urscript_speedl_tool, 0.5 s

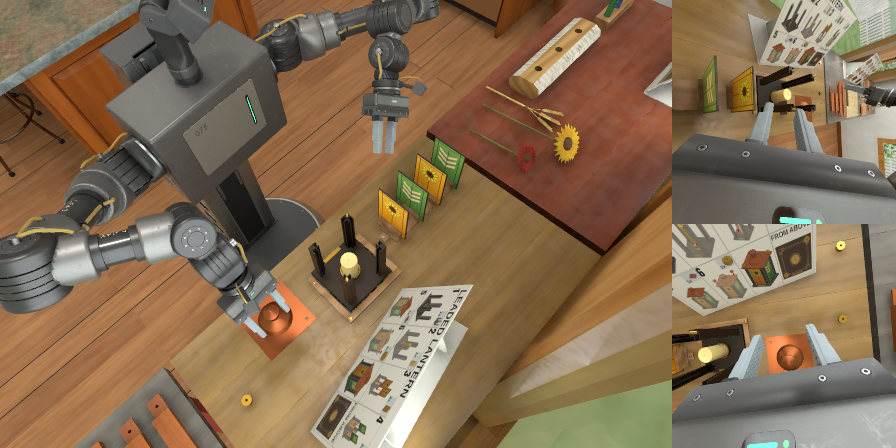R -210 897 254, 33 90 -29, -66 0 -75, 60. L 42 847 642, -9 62 -78, -73 -58 -37, 30. Base. Camera 1142, -7 88 46, 100 8 0

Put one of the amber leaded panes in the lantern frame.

speedl(in_tool([0.000, 0.000, 0.000, 0.00, 0.00, 0.00]), a=5) # right
rq_move(117) # right
speedl(in_tool([-0.004, -0.017, 0.051, 0.32, -0.10, 0.03]), a=5) # left
rq_move(186) # left
set_base([0.000, 0.000, 0.000])
